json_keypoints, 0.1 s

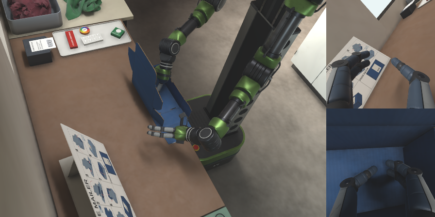R 475 -29 22, 44 -13 -89, 4 -99 16, 18, tips 0 -16 144, 12 19 147, -12 20 147. L 600 266 150, 84 -53 -12, -41 -48 -77, 48, tips 0 33 145, 12 -32 147, -12 -31 147. Base. Camera 967 818 1223, -34 -48 -81, -90 41 14
{"right": {"points": [422.1, -13.9, 128.0, 474.6, -10.5, 18.5, 476.0, -48.5, 24.8], "thumb": [0.0, -15.8, 144.2], "index": [11.5, 19.3, 146.9], "middle": [-11.5, 20.3, 146.7]}, "left": {"points": [499.6, 329.9, 164.2, 586.0, 249.6, 124.0, 614.0, 281.9, 176.4], "thumb": [0.0, 33.0, 145.2], "index": [11.5, -32.1, 147.0], "middle": [-11.5, -31.4, 146.6]}, "base": [0.0, 0.0, 0.000]}

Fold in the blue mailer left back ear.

{"right": {"points": [421.3, -16.5, 115.0, 472.3, -8.3, 3.8, 474.2, -57.8, 12.4], "thumb": [0.0, -29.3, 148.6], "index": [11.5, 18.9, 146.9], "middle": [-11.5, 17.3, 147.5]}, "left": {"points": [498.2, 337.8, 159.5, 562.7, 238.4, 120.6, 579.8, 247.2, 185.9], "thumb": [0.0, 32.6, 144.9], "index": [11.5, -32.3, 146.9], "middle": [-11.5, -31.5, 146.5]}, "base": [-0.2, 0.1, 0.000]}
